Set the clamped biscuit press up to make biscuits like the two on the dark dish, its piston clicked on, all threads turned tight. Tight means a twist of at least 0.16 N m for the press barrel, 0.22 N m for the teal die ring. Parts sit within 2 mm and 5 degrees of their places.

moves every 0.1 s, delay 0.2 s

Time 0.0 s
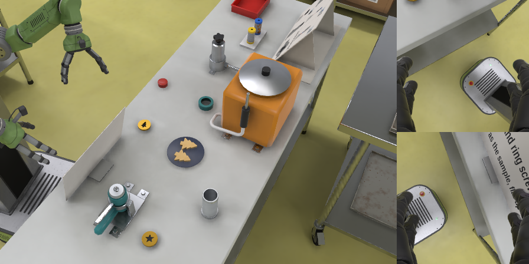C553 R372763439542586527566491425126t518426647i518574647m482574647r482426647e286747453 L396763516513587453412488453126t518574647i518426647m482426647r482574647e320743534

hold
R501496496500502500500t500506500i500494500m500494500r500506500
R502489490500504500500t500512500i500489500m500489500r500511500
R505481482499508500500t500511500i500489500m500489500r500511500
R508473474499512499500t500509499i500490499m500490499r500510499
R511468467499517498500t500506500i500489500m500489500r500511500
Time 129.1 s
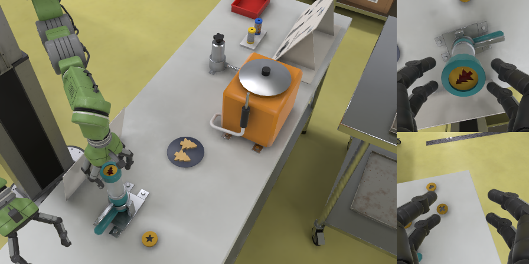C553 R413729336559562448433501425066t518459647i518541647m482541647r482459646e334725425 L438741400500600500425501433072t519544647i518456647m482456647r482544647e405695468

L503469510493496490500
L507471519490494485500
L511479528488493482500
L514487533486492480500
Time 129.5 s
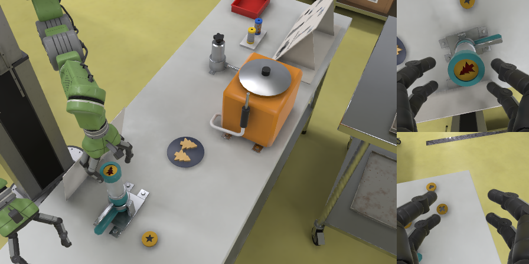C553 R413730336559562448434501425066t518459647i518541647m482541647r482459646e334725425 L439731402510599493428503430072t519544647i518456647m482456647r482544647e402695474

L515491533485492480500
L516494533484492480500
L517496533484492481500
L517497533484493482500
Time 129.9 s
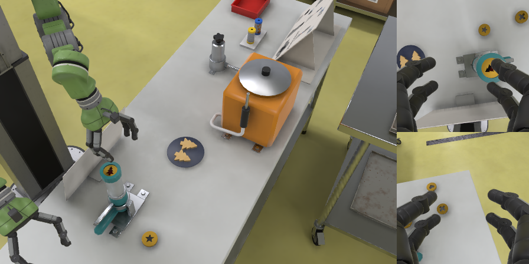C553 R413729337559562448434501425066t518459647i518541647m482541647r482459646e334725425 L446725414539589475438506422072t519544647i518456647m482456647r482544647e393712492

L516498532485494484500
L513498528488495487500
L510498522492497491500
L506499513496498495500
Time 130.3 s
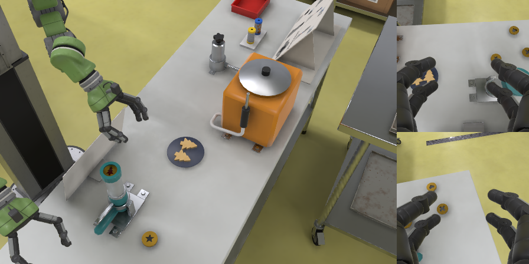C553 R413729337559562448434501425066t518459647i518541647m482541647r482459646e335725425 L453723427561569462446501416072t519544647i518456647m482456647r482544647e387726509

Le500512500
Le502510495
hold
hold
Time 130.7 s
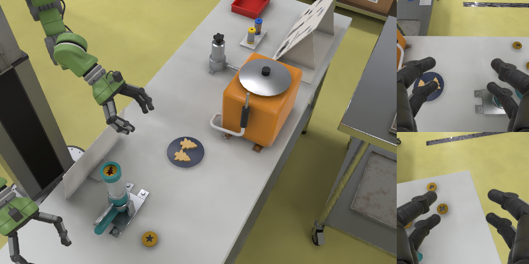C553 R413729337559562448434501425066t518459647i518541647m482541647r482459646e335725425 L456722431566563459448500415072t519544647i518456647m482456647r482544647e386730511

hold
hold
hold
hold
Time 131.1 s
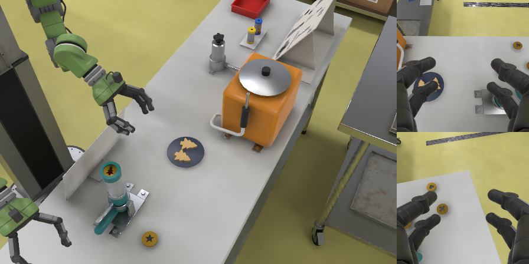C553 R413729337559562448434501425066t518459647i518541647m482541647r482459646e335725425 L456723431567563460448500414072t519544647i518456647m482456647r482544647e386730511

hold
hold
hold
hold
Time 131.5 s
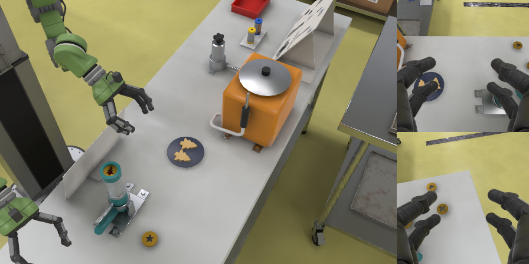C553 R413729337559562448433501425066t518459647i518541647m482541647r482459646e335725425 L456723431566563460448500414072t519544647i518456647m482456647r482544647e386730511

hold
hold
hold
hold
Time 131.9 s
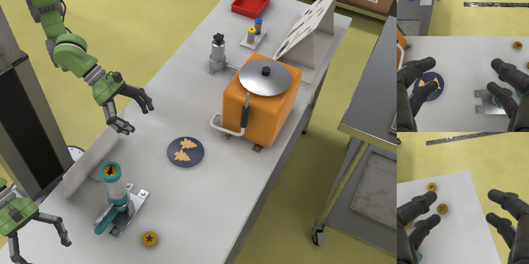C553 R413729337559562448433501425066t518459647i518541647m482541647r482459646e335725425 L456723431567563460448500414072t519544647i518456647m482456647r482544647e386730511

done
